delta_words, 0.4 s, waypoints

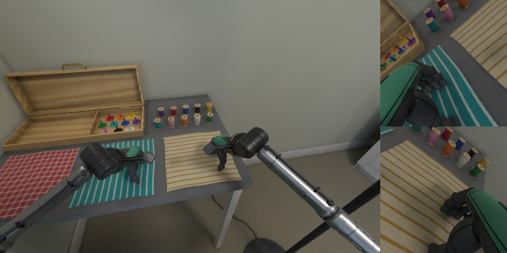R 94 486 389, -9 100 1, -24 -3 97, 58, tips 15 11 124, 21 84 125, 4 84 125, -13 85 121, -27 87 109. L -175 486 342, 7 100 3, 5 2 -100, 59, tips 15 -10 125, 21 -84 126, 4 -85 126, -12 -85 122, -26 -83 111. Base. Head 0 32. Camera 1281, 0 65 76, 100 0 0

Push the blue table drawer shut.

R right 1 down 3 near 7 tipaway 0 open 4t500497500i500501500m500500500r500500500 L right 1 down 2 near 5 tipaway 0 open 2t501502500i500500500m500500499r500500500l499496499 B500500500 E499500
